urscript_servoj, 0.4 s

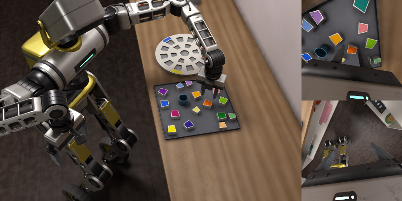R joints -4 113 35 127 -53 97 -132, 279 -291 292, 0 0 -100, 0 -100 0, 110. L joints 98 50 -113 88 -84 75 134, 489 293 62, -1 1 -100, 99 13 -1, 41. Torso joints 372. Base. Camera 779 -609 1172, -34 52 -78, 85 52 -3
servoj([-0.0760, 1.9790, 0.6037, 2.2204, -0.9321, 1.6957, -2.3063]) # right
rq_move(0) # right
servoj([1.7140, 0.8724, -1.9657, 1.5327, -1.4636, 1.3020, 2.3302]) # left
rq_move(159) # left
set_torso([0.372])
set_base([0.000, 0.000, 0.0000])

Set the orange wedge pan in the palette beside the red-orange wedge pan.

servoj([1.7006, 0.8232, -1.9556, 1.5067, -1.4641, 1.2926, 2.3464]) # left
rq_move(158) # left
set_base([0.000, 0.000, -0.0003])
